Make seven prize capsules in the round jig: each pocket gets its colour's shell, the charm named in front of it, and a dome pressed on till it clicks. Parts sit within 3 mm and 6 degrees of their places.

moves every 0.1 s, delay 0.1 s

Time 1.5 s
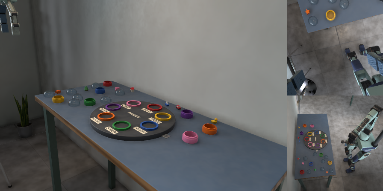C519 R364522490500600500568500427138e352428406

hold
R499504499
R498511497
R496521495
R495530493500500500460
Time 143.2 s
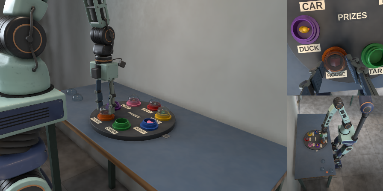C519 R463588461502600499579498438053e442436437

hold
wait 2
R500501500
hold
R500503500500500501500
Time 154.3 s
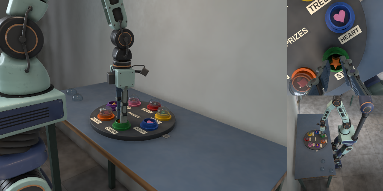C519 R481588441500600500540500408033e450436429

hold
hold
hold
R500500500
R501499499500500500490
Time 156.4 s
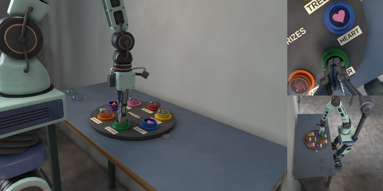C519 R481590441500600500541500409000e452437429

R500488500
R500490500
R500495500
R500498500
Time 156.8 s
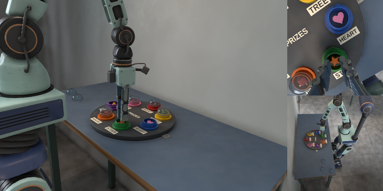C519 R481586441500600500541500409034e449435427

hold
hold
R498493502
R494486505
R484482513
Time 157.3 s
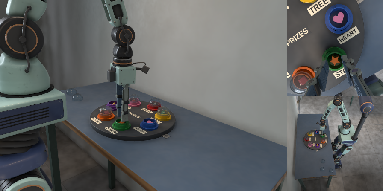C519 R481584441500600500541500409034e445433426

R475483522500499500534
R467488530
R461494535500499500500
R458499537
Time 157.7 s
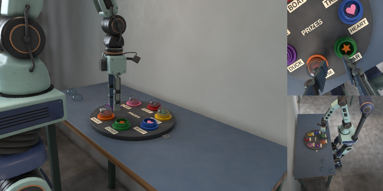C519 R469578452501600500542500409052e434430426

R459502537500499501500
R458504537
R459504537501499501500
R459504537501499501500
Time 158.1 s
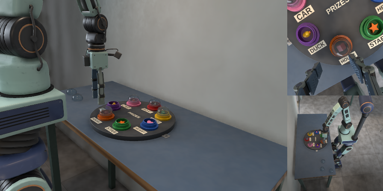C519 R451578468501600499543499410068e428431433

R458504537501499501500
R459504537501499501500
R459504537
R459504537500499501500
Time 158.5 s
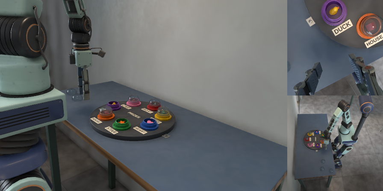C519 R433580484501600500544499410068e421434443

R459504537
R459504537501499501500
R459504537
R459504536501498500500
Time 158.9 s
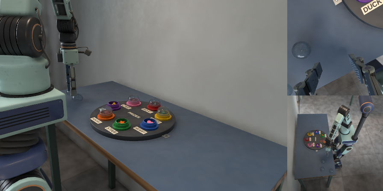C519 R415582500500600499546499411068e413439453

R459504536
R459504537
R459504538501499501500
R459506537
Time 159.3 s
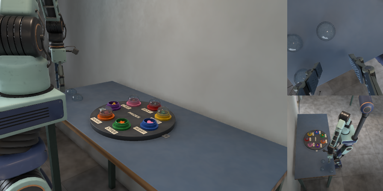C519 R398584516501600499547499412068e404447462

R460507535501499501500
R466507530
R475506523501499500500
R485506514
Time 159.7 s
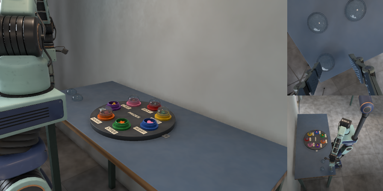C519 R382587530500600499548499412068e396456470

R492506508
R497504503
R499501501500500501500
hold
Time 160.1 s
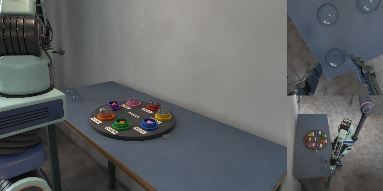C519 R378589533501600500549500413068e395458472

hold
R501505500500496500500
R501511500501493500500
R501516500500495500500
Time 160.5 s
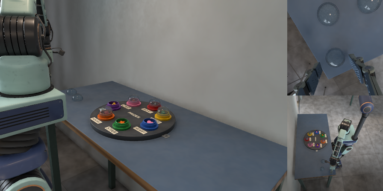C519 R379590533500600500552500415068e396459473

R500517500
R500516500
R500512500501500500474
R500506500
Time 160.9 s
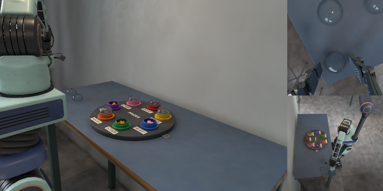C519 R379597533500600500555500416068e395463476

R500502500
hold
hold
hold
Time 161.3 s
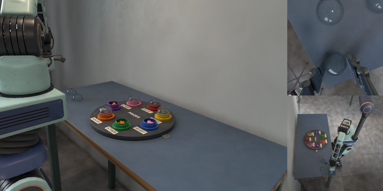C519 R379598533500600500555500416052e395463476

hold
hold
hold
R501494498
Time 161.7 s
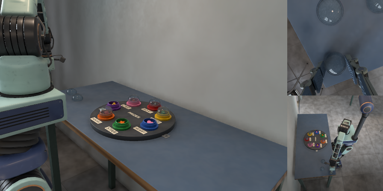C519 R379598533500600501555500416050e395463476

R505486495
R513479489
R522478481499500500500
R529481473
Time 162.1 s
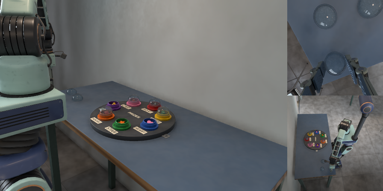C519 R384590529500600501555501416050e399455470

R535485468499499500500
R538488466
R539491466
R539493465
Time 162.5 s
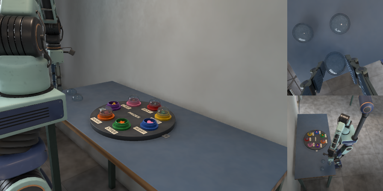C519 R400585514499600501555501417050e408445460

R538495466
R539495466
R540495465500499499500
R539495465
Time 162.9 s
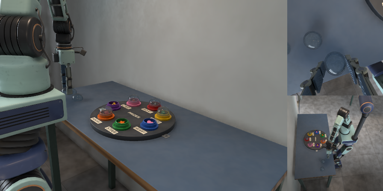C519 R419582497500600501556501417050e416438451

R539495465
R539495465
R539495465
R539494465499499499500
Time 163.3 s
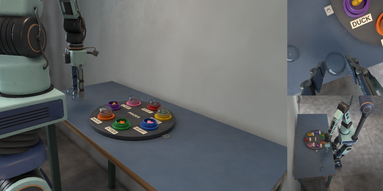C519 R434580484500600501556501417050e424433440

R538495466
R539495465
R540495465
R540495465
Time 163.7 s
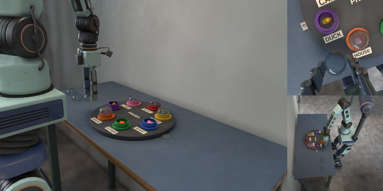C519 R451578468500600501557501418050e429431431

R538495466
R539496465499499499500
R540499465
R539505466
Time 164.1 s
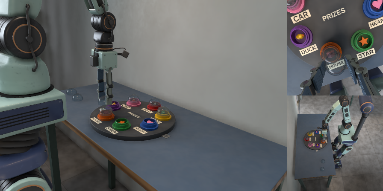C519 R468576453500600501558501418050e434430424

R537510468
R529515475
R518518484
R510517492
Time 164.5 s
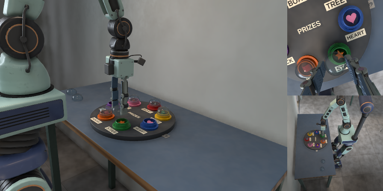C519 R480582442500600500558500418050e445433425

R504513497500499500500
hold
hold
hold
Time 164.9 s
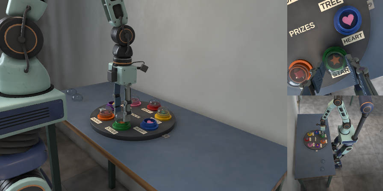C519 R481585441500600500558500419052e448435426

hold
R501504500499500500500
R501506500
R500506500499500500500
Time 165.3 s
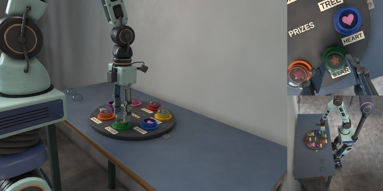C519 R481587441500600499558500419053e450436427

R500503500
hold
hold
hold
R500500500500500501500
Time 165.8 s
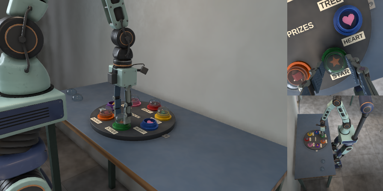C519 R481587441500600499558499419053e450436428

hold
hold
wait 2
R500501500
R500502500
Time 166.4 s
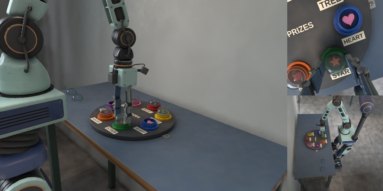C519 R481588441499600499558500419053e451436428

R500503500
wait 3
R500501500
hold
hold
R500503500
R500506500501500499500
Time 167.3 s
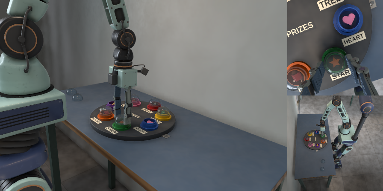C519 R481588441499600499558500419053e452437428

R500507500
R500508500
hold
hold
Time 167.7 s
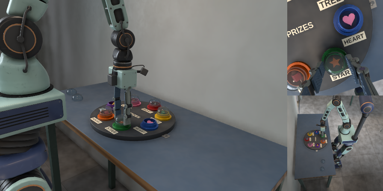C519 R481589441500600500558500419053e452437428

R500505500
R500501500500500500510
R500500500500500500509
hold
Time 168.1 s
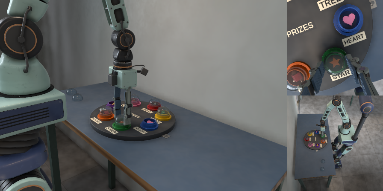C519 R481589441500600500558500419061e452437428

hold
hold
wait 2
R500492500
R499483502
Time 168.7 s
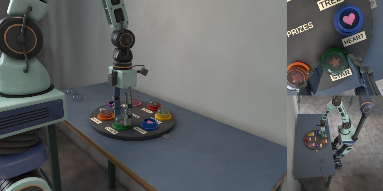C519 R481588441500600500558500419063e450436427

R495473506
R489468513500500500505
R481473524
R473482534500499500500
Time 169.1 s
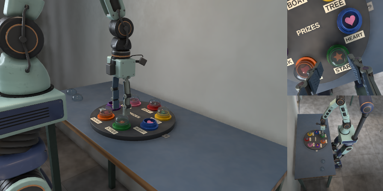C519 R478576445500600500558500419064e437430422

R469494540
R468502541
R468507543
R467508542
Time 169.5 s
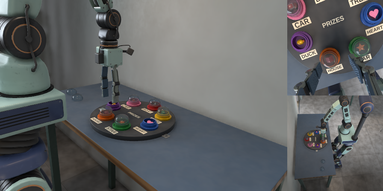C519 R465574462501600500559499419068e432430428

R467508542
R468508541501499501500
R468508541
R468507541
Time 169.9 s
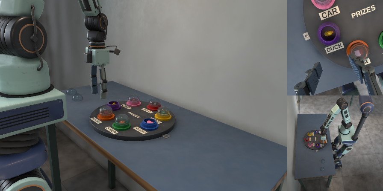C519 R451578481500600500560499420068e430434440

R467507542
R468508542
R468508541
R468508541500499500500
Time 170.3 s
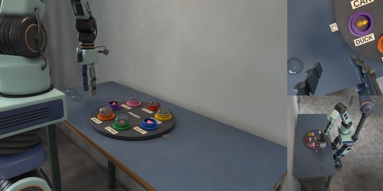C519 R437581499500600500560499420068e425439452

R467508542
R469509540
R474509533
R481509525
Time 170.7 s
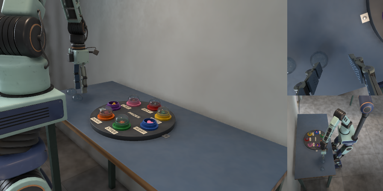C519 R423585516501600499560499420068e419447463

R488508516501499501500
R494508508
R498505503
hold
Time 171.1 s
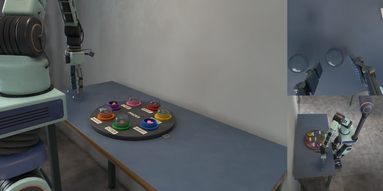C519 R419589522500600499561499421068e417450467

hold
hold
R501505500501499500500
R501511500501498500500
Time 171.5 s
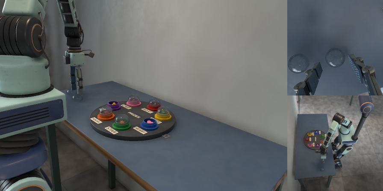C519 R418589522500600500561500421068e418450467

R501516500
R500517500
R500515501
R500512500500500500475
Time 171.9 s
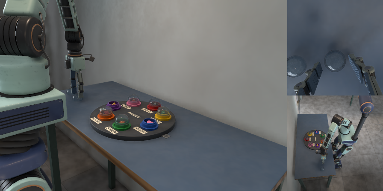C519 R419596522500600500562500422068e418454471

R500506500
R500502500
hold
hold
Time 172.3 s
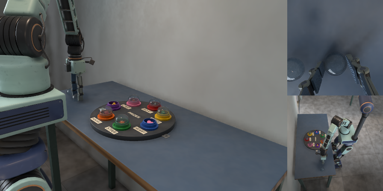C519 R419598522500600500562500422053e418455472

hold
hold
hold
hold
R503495497500500500490
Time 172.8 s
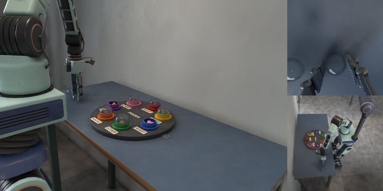C519 R419598522500600500562500422050e418455472

R508489494
R517484488
R526483481
R534485476
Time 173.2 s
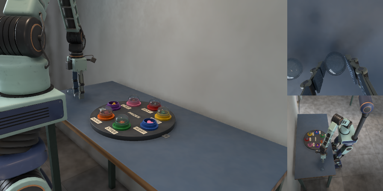C519 R424593518500600501562501422050e422450466

R539487473499499500500
R541488471
R542489470
R541489470
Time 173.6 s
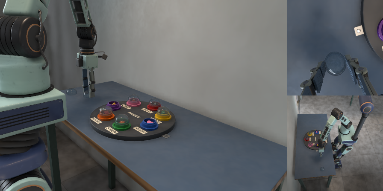C519 R441587506499600501563501422050e431443456

R540490471
R540491471
R540493472
R534498476
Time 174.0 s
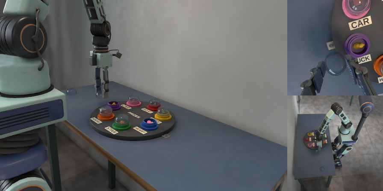C519 R458583493499600500563501422050e439440447

R526503482
R515507489500499499500
R507508495
R502505499
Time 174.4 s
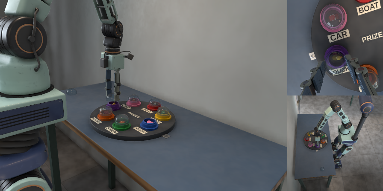C519 R468585487499600500564501423051e443440446

hold
R500500500
hold
R500501500
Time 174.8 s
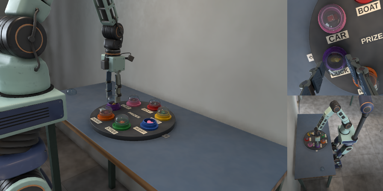C519 R468585486500600500564500423053e443441446

R500503500
R500506500500500499500
R500505501
R500503501
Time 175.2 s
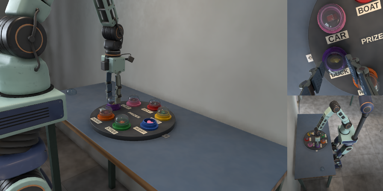C519 R468587486501600500564500423053e444442448

hold
hold
hold
R500501500
R500502500
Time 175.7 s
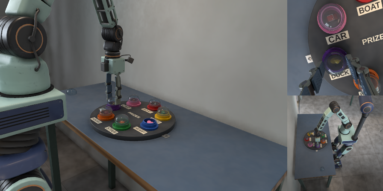C519 R468588487501600500564500423053e444442448

R500503500
hold
R500501500
hold
